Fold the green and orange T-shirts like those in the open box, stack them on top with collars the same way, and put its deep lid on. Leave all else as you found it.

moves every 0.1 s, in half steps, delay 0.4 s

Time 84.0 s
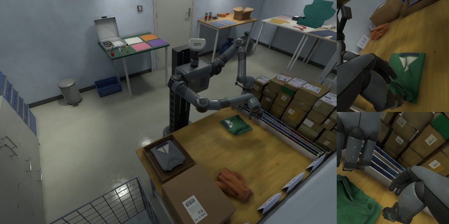C543 R667743494499600500585501553038t517519623i526574624m506574624r485574621e559700482 L651743529500600500531500595037t517480624i526426624m506426625r485426621e654651628

R482498476500506500500 L490500480500506500500e528560504 B500500517
R480500475500506500500 L489500479498506501500e528566504 B500500518
R479500473500506500500 L488498477498506501500e528570496 B500500518
R479500473501508502500 L485498472500506500500 B500500519
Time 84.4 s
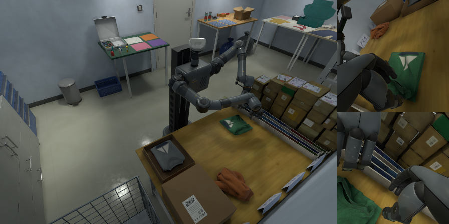C543 R668743496500600500584500555038t517519623i526574624m506574624r485574621e560700480 L652743530500600500530500595037t517480624i526426624m506426625r485426621e656658633

R476500470501508502500 L486502474500506500500 B500500520
R475500468500506500500 L486500474500508500500 B500500520
R475500468500506500500 L483500473500508500500 B500500520
R474500467500508500500 L484500470499508498500 B500500520
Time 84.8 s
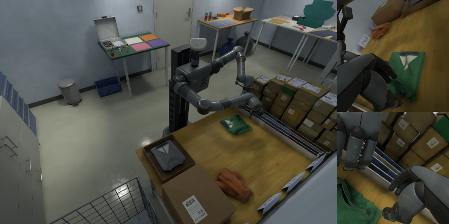C543 R668743497500600500584500555038t517519623i526574624m506574624r485574621e560700477 L652742531499600500529500596037t517480624i526426624m506426625r485426621e660672640

R474500467500508500500 L485500472499508498500 B500500520
R475498468500508500500 L485498472500508500500 B500500519
R475500468500508500500 L485498472500508500500e514544470 B500500518
R477500467500508500500 L485500472500506500500 B500500517
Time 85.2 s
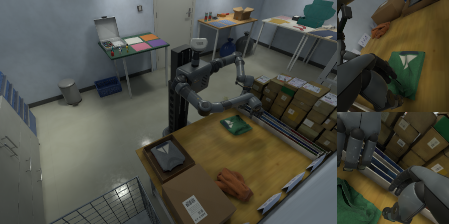C543 R669743497499600500583500555038t517519623i526574624m506574624r485574621e561701474 L652743531499600500529500596037t517480624i526426624m506426625r485426621e661686643

R478500469500508500500 L486500474500506500500 B500500517
R478500472500506500500 L487500475500506500500 B500500516
R479500473501506502500 L486500478500506500500 B500500514
R480498475501506502500e477494486 L486500478500506500500 B500500512
